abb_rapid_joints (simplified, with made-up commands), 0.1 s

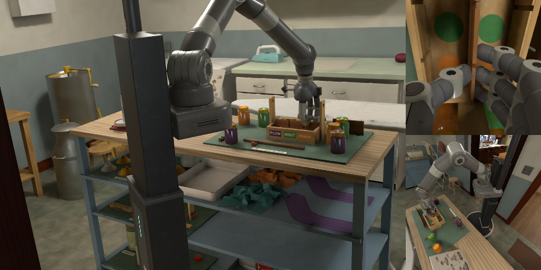R joints -43 52 -34 95 33 47 -60, 638 201 82, 9 6 -99, 83 55 11, 0, tips 0 -12 175, 30 10 178, 0 10 178, -30 10 177. Torso joints 880. Base. Camera -437 -1302 645, 35 88 -31, 92 -40 -8
MoveAbsJ [-42.6,52.4,-33.5,95.2,33.3,46.8,-59.9], v10, fine, tool0;
g_MoveTo 0.0;
Set_thumb [0.0,-12.5,175.0];
Set_index [30.3,10.1,177.6];
Set_middle [0.0,10.1,177.5];
Set_ring [-30.3,10.1,177.5];
Set_torso [880.4];
Set_base [0.0,0.0,0.0];

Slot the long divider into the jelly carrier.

g_MoveTo 0.6;
Set_thumb [0.0,-14.2,175.1];
Set_index [30.3,11.7,177.7];
Set_middle [0.0,11.7,177.6];
Set_ring [-30.3,11.8,177.5];
Set_base [-0.2,0.0,0.0];
